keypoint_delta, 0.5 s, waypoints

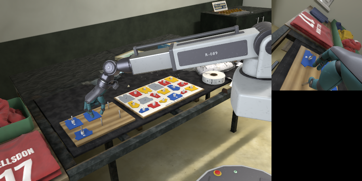R -234 568 943, 1 100 0, -93 1 -36, 28, tips 15 26 122, 23 68 123, 6 69 123, -9 31 78, -19 32 70. Base. Camera 662, -4 44 90, 100 8 0

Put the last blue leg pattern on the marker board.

R430514455499500493495499504t500500500i500500500m500501500r500500500l501500500 B500500500
